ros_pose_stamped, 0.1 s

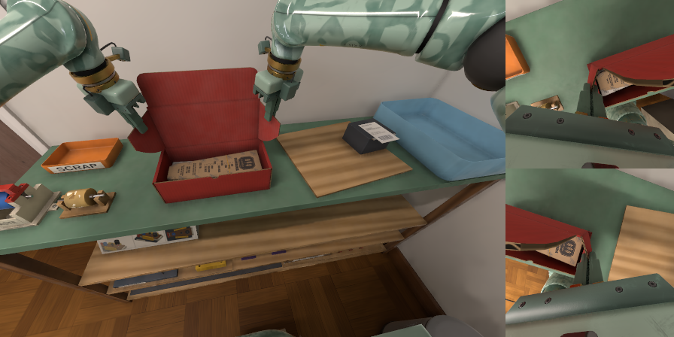R 610 -134 202, 20 9 -98, 51 -86 2, 2. L 611 204 200, 19 -10 -98, -52 -85 -2, 2. Base. Head -10 46. Camera 183 -13 448, 69 -12 -72, -17 -99 0
right_pose: {position: {x: 0.6105, y: -0.1340, z: 0.2017}, orientation: {x: -0.958, y: -0.264, z: -0.108, w: 0.017}}
right_gripper: {position: 0.0020}
left_pose: {position: {x: 0.6110, y: 0.2043, z: 0.2000}, orientation: {x: 0.957, y: -0.269, z: 0.107, w: 0.020}}
left_gripper: {position: 0.0020}
base: {forward: 0.0000, left: 0.0000, turn_left: 0.000}
head: {pan: -0.168, tilt: 0.801}

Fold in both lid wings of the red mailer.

right_pose: {position: {x: 0.6042, y: -0.1274, z: 0.2009}, orientation: {x: -0.974, y: -0.187, z: -0.124, w: 0.011}}
right_gripper: {position: 0.0000}
left_pose: {position: {x: 0.6040, y: 0.1972, z: 0.1991}, orientation: {x: 0.974, y: -0.193, z: 0.122, w: 0.014}}
left_gripper: {position: 0.0002}
base: {forward: -0.0002, left: 0.0002, turn_left: 0.000}
